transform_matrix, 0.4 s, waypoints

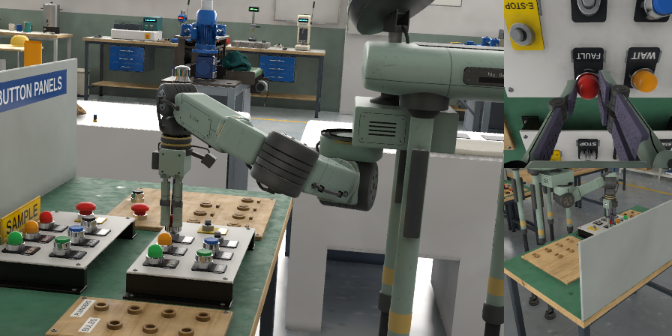R 587 71 88, 0 0 -100, 0 100 0, 26. Base. Camera 253 1642 532, 11 -97 -20, -99 -12 6
matrix: -1.000 0.000 -0.001 0.587 0.000 1.000 0.001 0.071 0.001 0.001 -1.000 0.088; gripper: 0.026
base: 0.000 0.000 0.000

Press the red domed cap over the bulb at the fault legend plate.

matrix: -1.000 -0.001 -0.001 0.587 -0.001 1.000 0.001 0.071 0.001 0.001 -1.000 0.081; gripper: 0.000
